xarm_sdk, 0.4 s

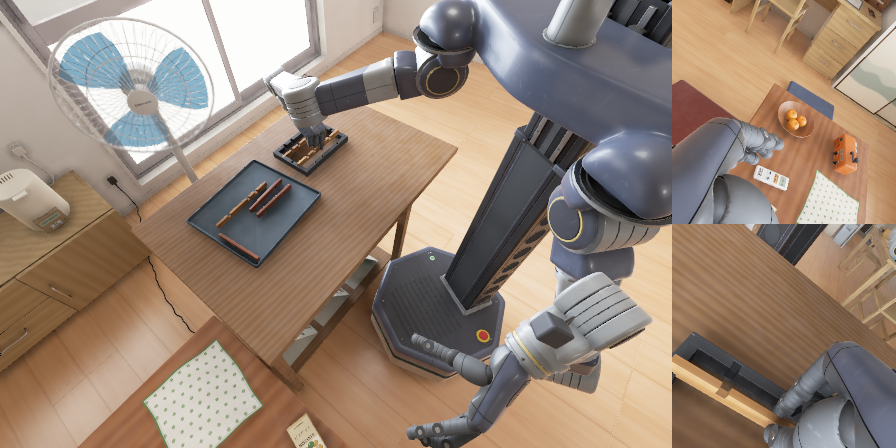R 286 -498 38, -5 5 -100, -46 89 6, 0, tips 15 36 125, 16 54 126, 6 44 67, -10 42 59, -22 41 53. L 404 299 306, 67 -55 -50, -46 -84 31, 96, tips 15 12 123, 21 -106 124, 4 -106 125, -13 -107 122, -28 -104 102. Base. Camera 514 338 815, -17 -54 -82, -93 37 -5
right.set_servo_cartesian([286.4, -497.8, 37.9, 176.4, -1.1, -152.5])
right.set_gripper_position(0)
right.move_thumb(15.3, 35.5, 124.9)
right.move_index(16.1, 54.2, 126.4)
right.move_middle(6.5, 43.8, 66.5)
right.move_ring(-10.1, 41.6, 58.6)
right.move_little(-21.7, 41.2, 53.3)
left.set_servo_cartesian([403.6, 299.3, 306.2, 148.8, -53.9, -2.6])
left.set_gripper_position(850)
left.move_thumb(15.0, 12.0, 123.1)
left.move_index(21.1, -105.6, 124.2)
left.move_middle(4.0, -106.2, 125.3)
left.move_ring(-12.6, -106.9, 121.5)
left.move_little(-28.2, -104.4, 102.2)
base.move(0.0, 0.0, 0.0)

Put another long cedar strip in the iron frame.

right.set_servo_cartesian([286.9, -497.2, 25.3, 176.4, -1.1, -152.5])
right.move_thumb(16.6, 42.4, 123.2)
right.move_index(17.2, 46.4, 123.8)
right.move_middle(6.5, 43.8, 66.4)
right.move_ring(-10.4, 41.1, 59.0)
right.move_little(-21.2, 41.1, 53.3)
left.set_servo_cartesian([403.5, 299.1, 306.3, 148.8, -54.0, -2.6])
base.move(0.0, -0.1, 0.0)
